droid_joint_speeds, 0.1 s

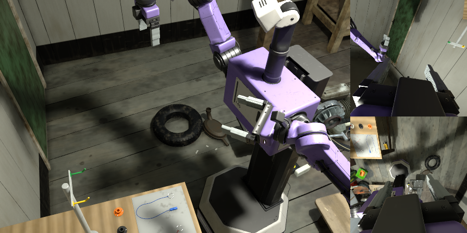R joints 170 32 42 72 74 161 134, 400 -275 549, 0 0 -100, 0 -100 0, 94. L joints 155 91 80 127 124 59 -10, 351 186 558, 50 -85 -15, 82 52 -23, 94. Torso joints 719. Base. Camera 779 678 1291, -29 -58 -76, -89 46 -1

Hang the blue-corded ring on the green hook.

[0.12, 0.03, 0.01, 0.11, -0.01, 0.04, 0.03, 0.00, 0.06, 0.08, 0.06, 0.05, -0.02, 0.08, 0.04, 0.00, 0.000, 0.000, 0.000, 0.00]
